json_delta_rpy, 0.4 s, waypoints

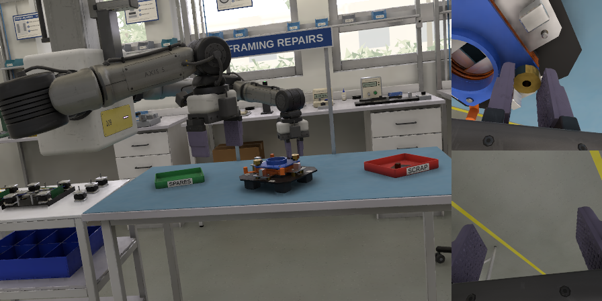R 470 -400 257, 0 0 -100, 47 88 0, 94. L 577 244 102, 0 0 -100, 96 27 0, 26. Base. Camera 679 -1313 412, -20 96 -18, 98 19 -12

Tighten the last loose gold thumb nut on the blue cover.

{"right": {"position": {"x": 0.4, "y": 0.6, "z": -0.4}}, "left": {"position": {"x": -0.1, "y": 0.3, "z": -0.2}, "rotation": {"roll": 0.2, "pitch": -0.2, "yaw": -52.0}, "grip": 0.00}, "base": {"forward": -0.6, "left": 0.0, "turn_left": 0.0}}
